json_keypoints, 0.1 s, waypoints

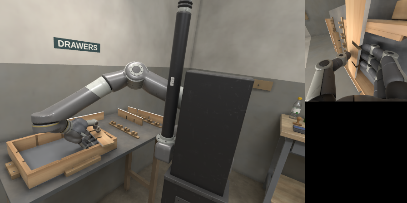R -101 541 75, 83 0 -55, -54 18 -82, 30, tips 0 -28 176, 30 26 178, 0 25 178, -30 26 178. Base. Camera -656 -46 499, 87 42 -27, 46 -88 10
{"arm": {"points": [-201.1, 541.2, 141.2, -87.4, 536.3, 95.7, -114.5, 545.1, 54.6], "thumb": [0.0, -27.9, 175.9], "index": [30.3, 25.6, 178.1], "middle": [0.0, 25.4, 178.4], "ring": [-30.3, 25.8, 178.1]}, "base": [0.0, 0.0, 0.000]}

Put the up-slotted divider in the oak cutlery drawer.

{"arm": {"points": [-187.7, 535.5, 139.9, -74.4, 530.9, 93.9, -100.2, 539.4, 54.4], "thumb": [0.0, -25.9, 175.9], "index": [30.3, 23.6, 178.1], "middle": [0.0, 23.4, 178.4], "ring": [-30.3, 23.8, 178.1]}, "base": [-0.9, 0.0, -0.001]}
